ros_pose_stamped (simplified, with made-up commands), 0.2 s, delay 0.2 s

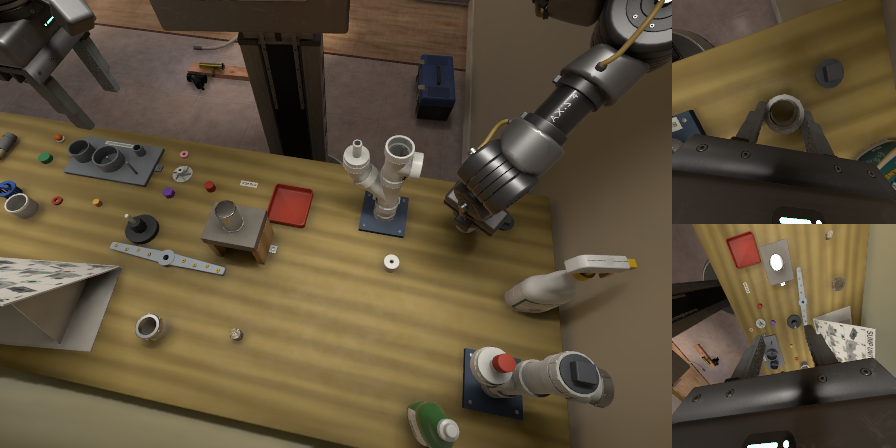R 420 -140 402, 0 0 -100, 98 -18 0, 55. L 385 452 46, -25 23 -94, 67 75 0, 49. Base. Camera 746 179 723, -45 -2 -89, -4 100 -1
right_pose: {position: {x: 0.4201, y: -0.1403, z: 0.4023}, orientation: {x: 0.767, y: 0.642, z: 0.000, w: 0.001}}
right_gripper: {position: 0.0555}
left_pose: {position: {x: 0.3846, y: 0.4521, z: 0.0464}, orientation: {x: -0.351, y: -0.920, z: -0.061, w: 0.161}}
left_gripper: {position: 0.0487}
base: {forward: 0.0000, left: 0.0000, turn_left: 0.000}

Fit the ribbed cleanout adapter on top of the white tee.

right_pose: {position: {x: 0.4195, y: -0.1407, z: 0.4023}, orientation: {x: 0.767, y: 0.642, z: 0.000, w: 0.001}}
left_pose: {position: {x: 0.3842, y: 0.4467, z: 0.1360}, orientation: {x: -0.362, y: -0.916, z: -0.062, w: 0.159}}
left_gripper: {position: 0.0369}
